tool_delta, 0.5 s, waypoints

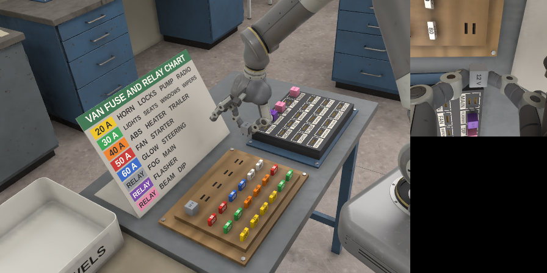R 62 696 1020, -14 99 9, -81 -17 57, 20, tips 0 -23 175, 30 99 175, 0 20 177, -30 99 175. Camera 799, -5 58 81, 100 9 0

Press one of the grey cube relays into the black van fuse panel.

R393500514500500500485t500534483i500500500m500451469r500501500
